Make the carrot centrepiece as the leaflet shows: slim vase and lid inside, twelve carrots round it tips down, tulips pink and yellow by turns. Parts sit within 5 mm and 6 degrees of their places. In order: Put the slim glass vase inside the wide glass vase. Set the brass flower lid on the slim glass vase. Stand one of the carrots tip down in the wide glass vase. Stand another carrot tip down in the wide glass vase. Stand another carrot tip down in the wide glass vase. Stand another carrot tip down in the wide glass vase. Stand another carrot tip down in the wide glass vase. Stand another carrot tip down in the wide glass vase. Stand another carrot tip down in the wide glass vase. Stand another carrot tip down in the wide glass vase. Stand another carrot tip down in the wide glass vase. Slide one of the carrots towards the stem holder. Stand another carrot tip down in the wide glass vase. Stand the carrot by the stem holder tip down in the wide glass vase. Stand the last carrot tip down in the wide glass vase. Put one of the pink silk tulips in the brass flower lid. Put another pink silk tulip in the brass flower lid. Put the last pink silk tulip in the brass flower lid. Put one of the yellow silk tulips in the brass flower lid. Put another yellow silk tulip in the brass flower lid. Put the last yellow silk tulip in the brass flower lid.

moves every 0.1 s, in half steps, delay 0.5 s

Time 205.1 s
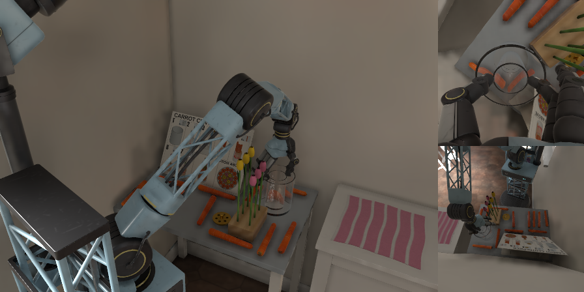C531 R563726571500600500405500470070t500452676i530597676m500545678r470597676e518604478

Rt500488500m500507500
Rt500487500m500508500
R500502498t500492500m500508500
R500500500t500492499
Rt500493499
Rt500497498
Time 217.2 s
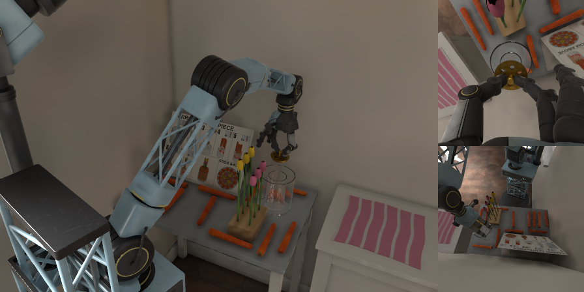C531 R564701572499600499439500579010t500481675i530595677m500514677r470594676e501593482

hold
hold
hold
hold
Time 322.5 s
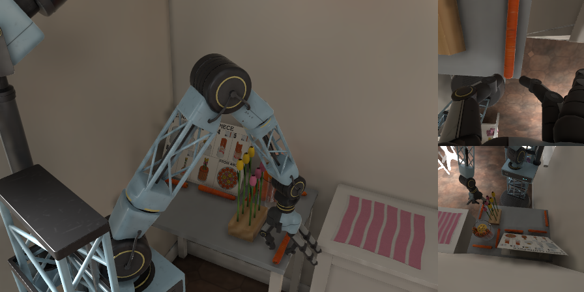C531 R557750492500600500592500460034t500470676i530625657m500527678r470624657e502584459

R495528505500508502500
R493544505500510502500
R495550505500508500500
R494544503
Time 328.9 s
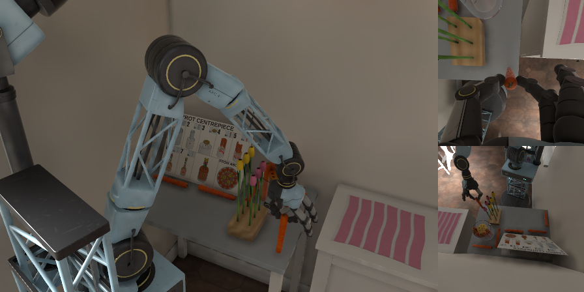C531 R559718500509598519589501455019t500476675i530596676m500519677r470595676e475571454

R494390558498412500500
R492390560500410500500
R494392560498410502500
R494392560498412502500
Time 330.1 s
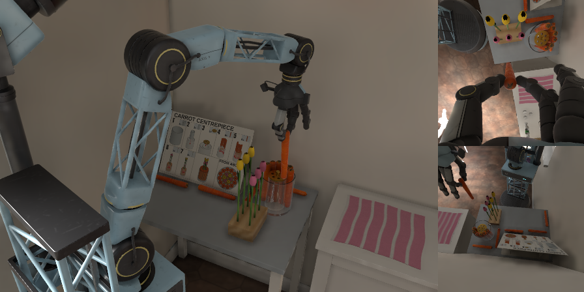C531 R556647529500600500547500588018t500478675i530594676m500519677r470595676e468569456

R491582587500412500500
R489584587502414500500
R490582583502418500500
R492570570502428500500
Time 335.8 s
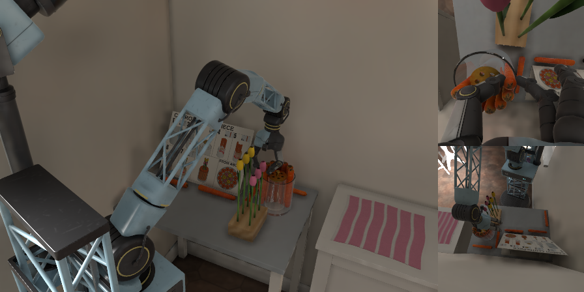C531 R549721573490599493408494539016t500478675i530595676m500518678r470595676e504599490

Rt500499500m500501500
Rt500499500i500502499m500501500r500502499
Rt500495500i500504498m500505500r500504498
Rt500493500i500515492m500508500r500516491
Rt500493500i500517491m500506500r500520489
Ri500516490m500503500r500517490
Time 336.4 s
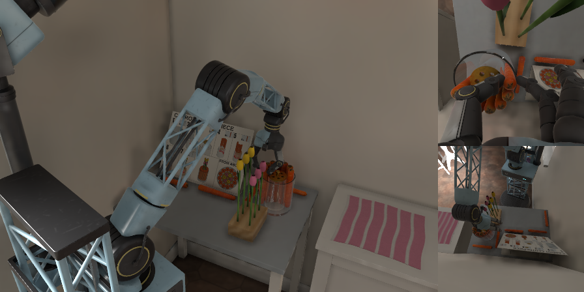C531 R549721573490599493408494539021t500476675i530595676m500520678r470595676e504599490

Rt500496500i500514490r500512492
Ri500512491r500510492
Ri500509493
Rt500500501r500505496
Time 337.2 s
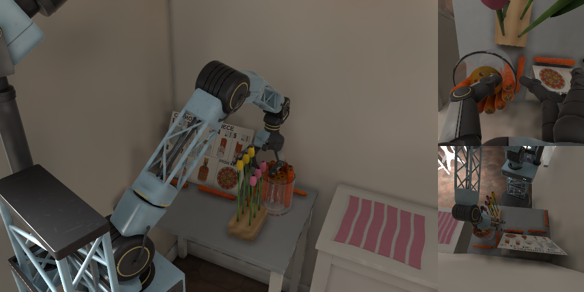C531 R549721574490599493408494539037t500467675i530623659m500527678r470622659e504599490

R500484498
R500462500r500502498
R494436503500496500500
R483420505500492500500
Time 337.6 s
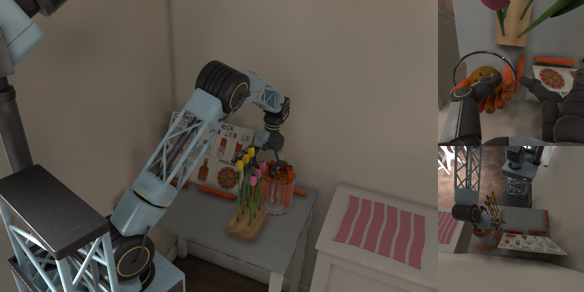C531 R549721574490599493408494540035t500468676i530624657m500527678r470624658e504599490

R452436515500476500500
R410478530502456500500
R379516541504440499500
R368532543506436499500
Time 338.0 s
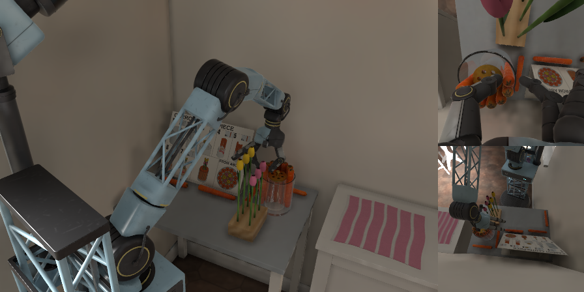C531 R549715573490599493408494539034t500470676i530624657m500527678r470623658e503597489

R369534543506436499500
R371534543506436499500
R369536543506436499500
R369534543506436501500
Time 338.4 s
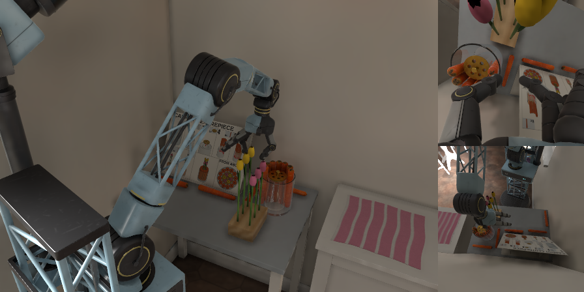C531 R533707579493599493401494511033t500470676i530624657m500527678r470623659e495591487

R371536543506436501500
R371536543506436499500
R375546540506440499500
R387564536506446501500
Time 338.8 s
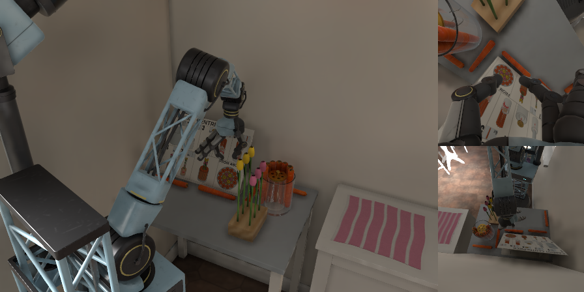C531 R509714587496600494405495470033t500470676i530624657m500527678r470623659e490590490

R412588530504456501500
R437608521504468501500
R464606512504482499500
R484584503
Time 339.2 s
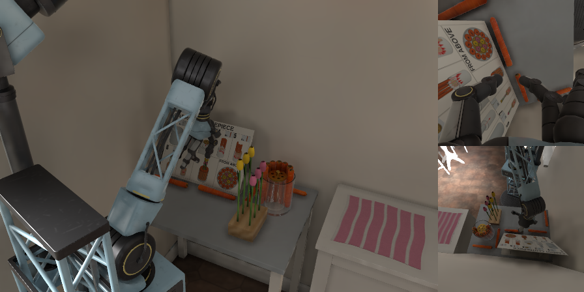C531 R482721596499600497429497430033t500470676i530624657m500527678r470623659e486592497

R498550498
R502522500500500502500
hold
hold
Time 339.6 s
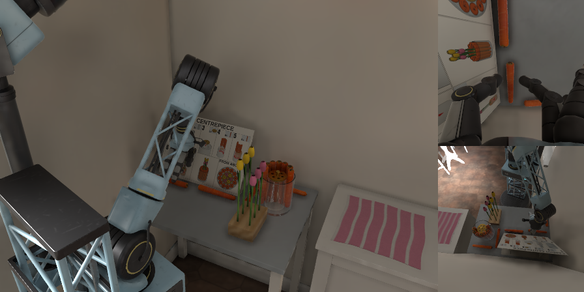C531 R465741601500600499452499412033t500470676i530624657m500527678r470623659e485601509

hold
hold
R498520500
R496540501
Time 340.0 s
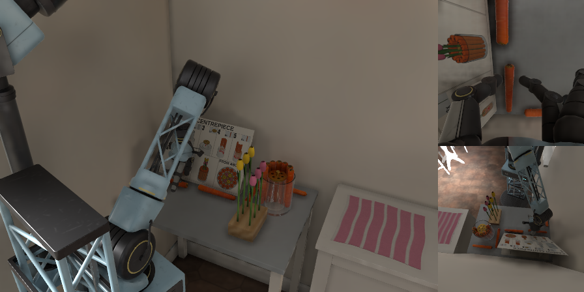C531 R464750601499600499454499411033t500470676i530624657m500527678r470623659e485607515

R497544496502502498500
R500532490502504498500
R502522486502506500500
R502520486500506500500
R498520488500506500500
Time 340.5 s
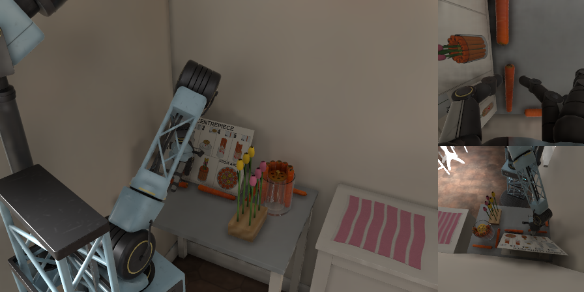C531 R463752601499600500454499411033t500470676i530624657m500527678r470623659e486609517

R494518491500506500500
R497514494
hold
hold
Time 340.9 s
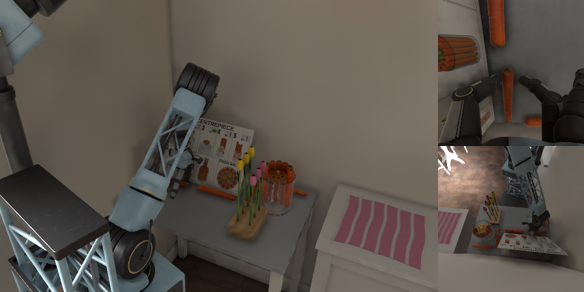C531 R463759600500600500451500413033t500470676i530624657m500527678r470623659e485610518

R498502502t500503500m500498500r500502498
R497502507500498500500t500505500m500496500
hold
Rt500505500m500496500
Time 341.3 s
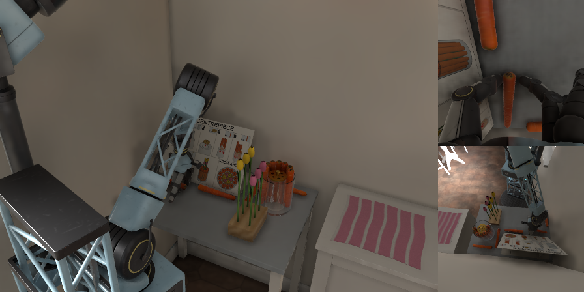C531 R463762598500600500448500415033t500470676i530624657m500527678r470623659e484610519

Rt500505500m500496500
hold
Rt500501499m500498499
Rt500504498i500496503m500494498r500500499
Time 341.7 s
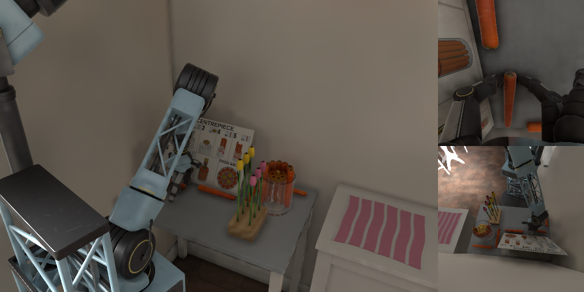C531 R462762599500600501449501414027t500473676i530624657m500524678r470622659e484611520

Rt500507497i500493506m500489496r500496503
Rt500508497i500492506m500489496r500493506
Rt500508498i500492506r500493505
Ri500492506r500495504
Ri500492505r500496503
Ri500492505r500494504
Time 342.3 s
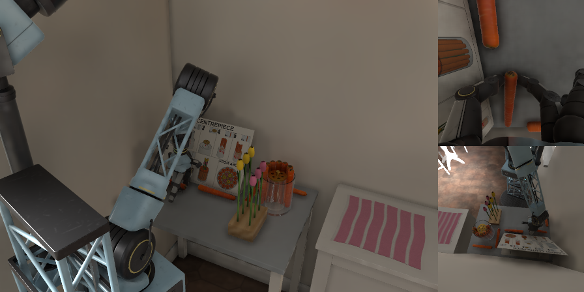C531 R462762599500600501449501414024t500475676i530624658m500522677r470621660e484611520

R500498500498500502500i500492505m500490497r500497502
R500486500501500506500t500507498i500492505
R500472500506500511500i500492505m500491497r500499501
R500458500509500515500i500491504
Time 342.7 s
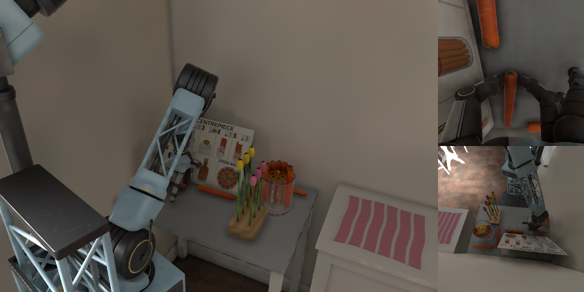C531 R462762599500600501449501414022t500476675i530613666m500521677r470611668e484611520

R500454500509500515500t500506498i500493503
R498456500509500517500i500495502r500501499
R496456501509500517500
R496456503509500517500
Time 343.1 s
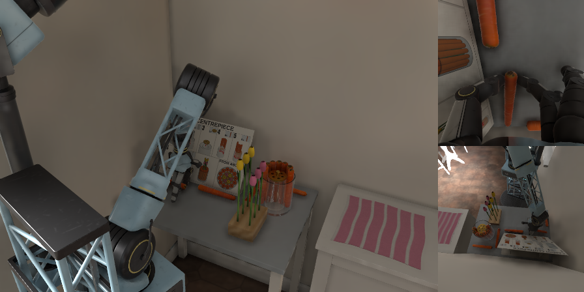C531 R462761599499600501449500414022t500476676i530604671m500521677r470607671e485611519

R495458505509500517500r500497502
R493460505509500517500
R491460506511500518500
R487460506511500518500e539502465
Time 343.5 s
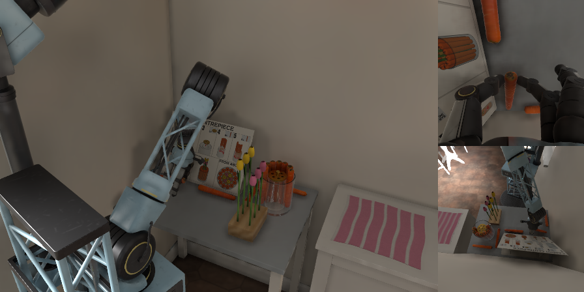C531 R461751599487599508449500414022t500476675i530595676m500521677r470606671e494606509

R487458508509500517500t500506498r500501499e535504469
R485454509506498513500e524498474
R485444509
R489424508494500491500m500492498r500498501
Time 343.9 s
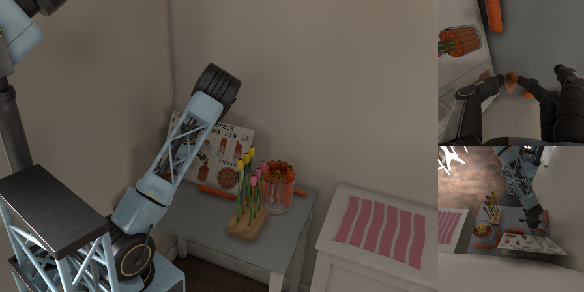C531 R460743600478597514448500414021t500476675i530595676m500521677r470605672e500605503

R493404505483500473500
R490390504477502463500r500496502
R498390500477510463500
R521396494478532469500
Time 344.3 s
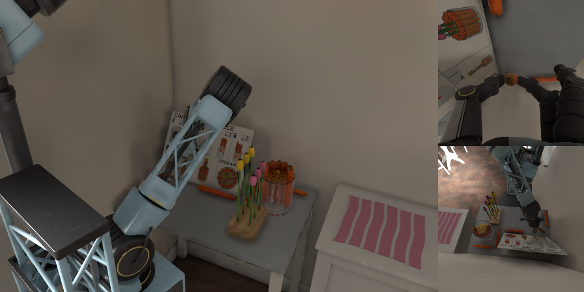C531 R457734602467593520449500414021t500476675i530595676m500520677r470604672e506605497

R542404487480554477500t500506498m500491497r500497501
R563422479485576486500
R576442472493592495500r500497501
R580452470498598498500r500496502
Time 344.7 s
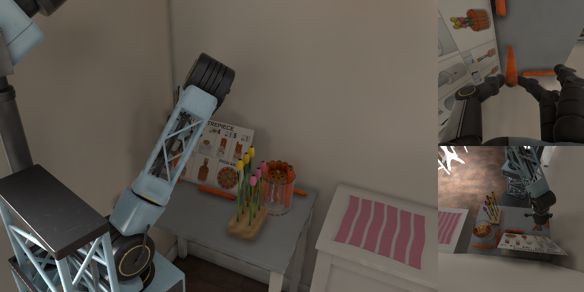C531 R455716603481598511449500414020t500477675i530595676m500520677r470603673e491594495

R582454469500596500500
R580454472498596500500
R580454470498596500500
R580454472498596498500
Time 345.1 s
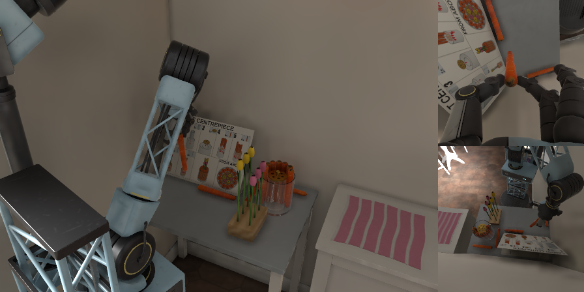C531 R463697601499600501422500437019t500477675i530595676m500520677r470599675e477586492

R580452470500596498500
R580454472500596500500
R580456470500594500500
R582462469498594500500
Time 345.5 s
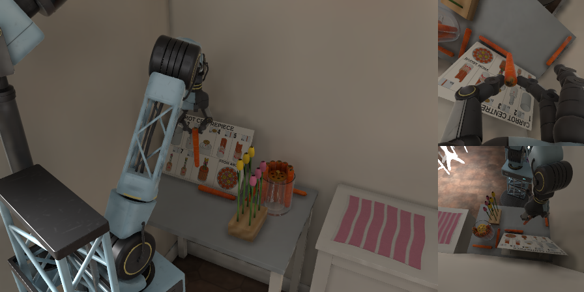C531 R480687595499600501400499504020t500477675i530595676m500520677r470595676e473580485

R582468471498596500500
R584476471500596500500
R586484469500596500500
R589492466500596500500
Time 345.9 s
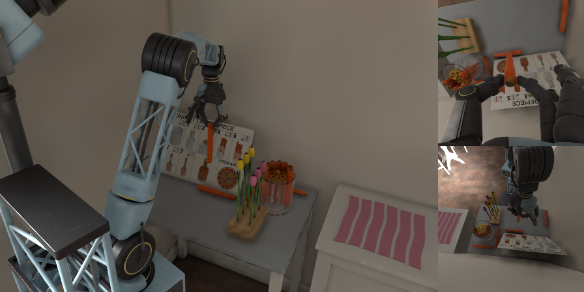C531 R497677589500600501426499568019t500477675i530595676m500519677r470595677e470577480

R592498468500596500500
R590500468500596498500
R588500466498596500500
R589498466500594500500
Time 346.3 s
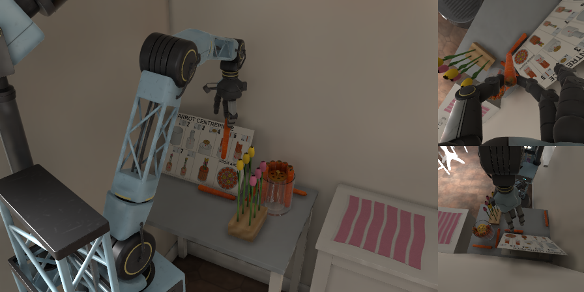C531 R514670583500600501487499599018t500478675i530595676m500519677r470595677e470576478

R592500468500594500500
R590498468500594498500
R584500471500590498500
R572500473500578500500
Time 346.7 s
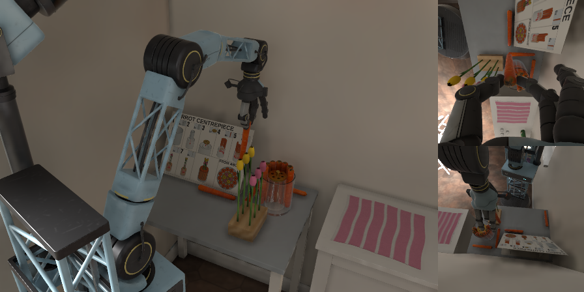C531 R533669576500600500555500584018t500478675i530595676m500519677r470595677e473578479

R557500478500562500500
R540500487500542498500
R523500492500524498500
R510498496500510500500
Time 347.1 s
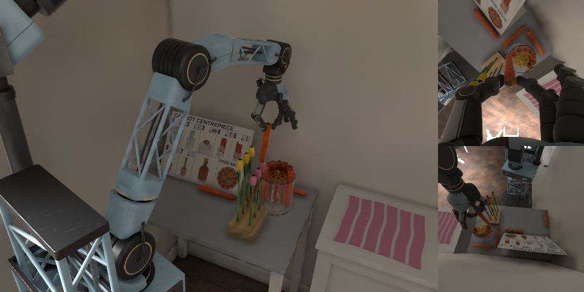C531 R552669569500600500596500529018t500478675i530595676m500519677r470595677e478581483

hold
R500500500500500498500
hold
hold
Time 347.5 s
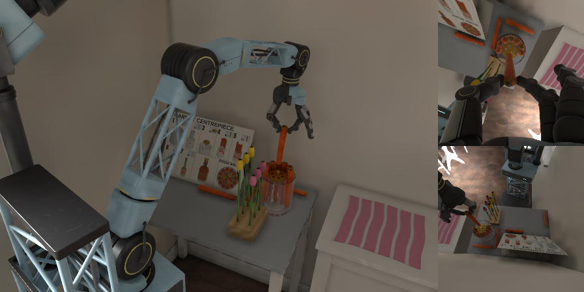C531 R565669565499600499598501482018t500478675i530595676m500519677r470595677e482584486

Rt500507498i500501500m500490496r500501499
Rt500511497i500502499m500483494
Rt500512496i500501500m500482493
hold
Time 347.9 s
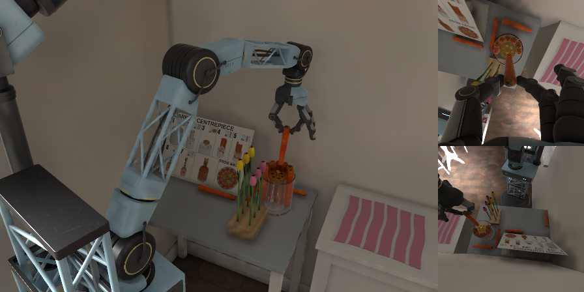C531 R566669564500600499597500478018t500478675i530595676m500519677r470595677e483584486

Rt500512496i500499500m500482493r500499500
hold
R502500498i500499500
R515500493496500501500
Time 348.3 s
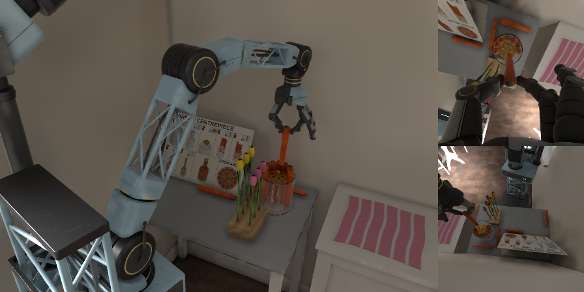C531 R566669564500600499597500478017t500478675i530596676m500518677r470595676e482584486

R529502489490500500500
R537508490487500498500
R531514491487500498500
R517520493
R506530497
R500538500
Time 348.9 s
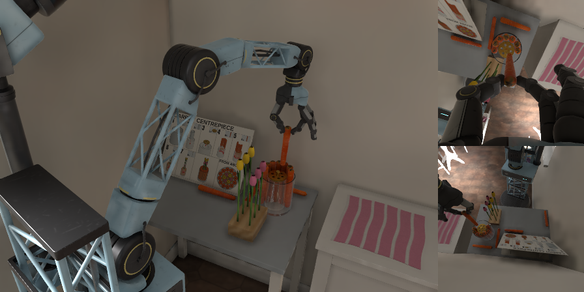C531 R569669563500600496597499478016t500479675i530595676m500518677r470594676e484586488

R500546500
R500558500
R500566500
R500580500
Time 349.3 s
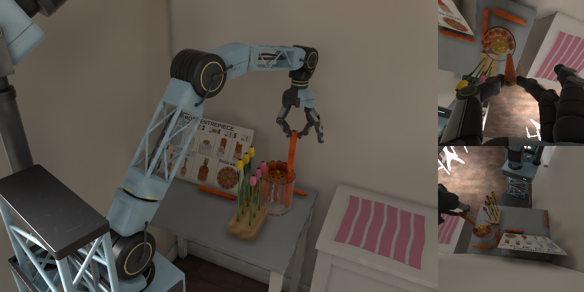C531 R573673562501600491597497478016t500479675i530595676m500518677r470594676e487589491

R500590500
R500594500
R500594500
R500590500
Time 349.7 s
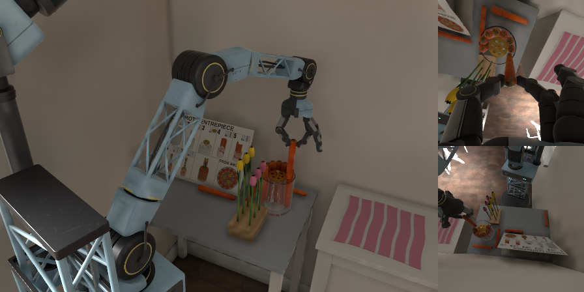C531 R573684562501600491597497478016t500479675i530595676m500518677r470594676e488590492

R500580500
R500560500
R500540500
R500522500
